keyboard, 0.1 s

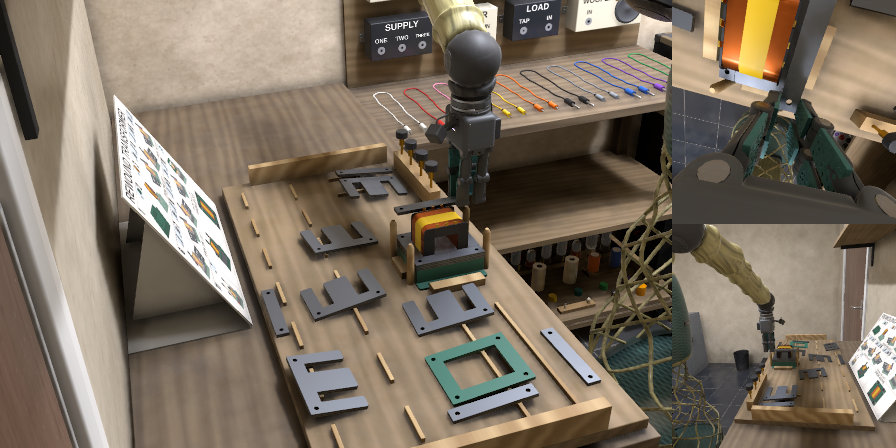R 192 604 1123, 0 100 0, -28 0 96, 19. Camera 728, -3 51 86, 100 5 0

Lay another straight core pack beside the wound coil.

> f6 s1 x10
